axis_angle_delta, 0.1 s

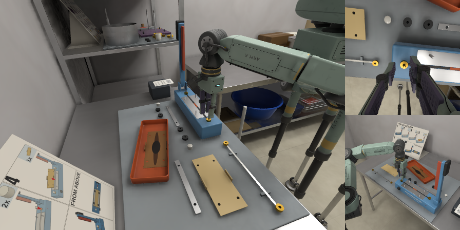R 624 123 925, 1 0 -100, 36 -93 0, 28. Base. Camera 749 674 1281, 2 -84 -55, -100 2 -6

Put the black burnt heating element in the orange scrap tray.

position: -0.6 -0.6 -0.9; rotation: -0.05 0.13 -0.99 5.3
base: 0.0 0.0 0.0
